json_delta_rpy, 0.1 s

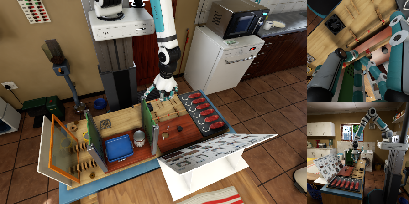R 487 147 195, 0 -1 -100, 100 0 0, 8, tips 0 -12 147, 94 -30 143, 7 10 146, -7 10 146, -91 -30 145. Base. Camera 940 -98 757, -60 25 -76, 35 94 4

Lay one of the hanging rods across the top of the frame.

{"arm": {"position": {"x": 3.5, "y": -12.8, "z": 18.7}, "rotation": {"roll": -0.5, "pitch": 0.1, "yaw": 0.0}, "grip": 0.00, "index": {"index_x": -2.0, "index_y": -0.5, "index_z": 0.4}}}
